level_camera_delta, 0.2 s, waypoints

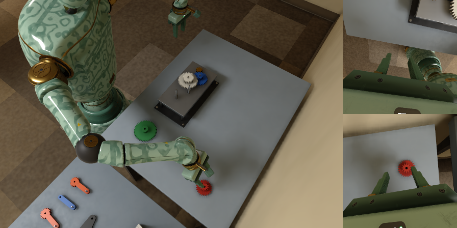R 126 919 203, 43 87 -24, -49 0 -87, 60. L 34 817 889, 0 100 0, -63 0 -77, 46. Base. Camera 1803, 0 88 47, 100 1 0

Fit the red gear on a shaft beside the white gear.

R503504478499500497501 L500500500501500500500 B500500500
